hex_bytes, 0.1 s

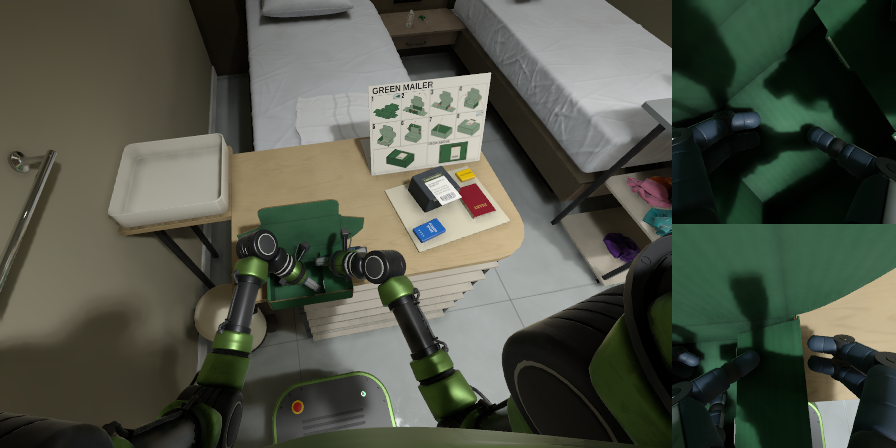R 11 803 396, -11 81 58, 99 2 17, 47, tips 0 -33 130, 12 31 131, -12 31 131. L -103 858 350, 10 96 24, 83 5 -56, 46, tips 0 32 129, 12 -31 130, -12 -31 131. Base. Head -10 58. Camera 864, 0 85 53, 100 0 0

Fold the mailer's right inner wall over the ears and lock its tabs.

7BD80D85B7D980180AAA08008347FD8007BF8018007BF80180080080080080080089B800800800800800800800800800800800800800800
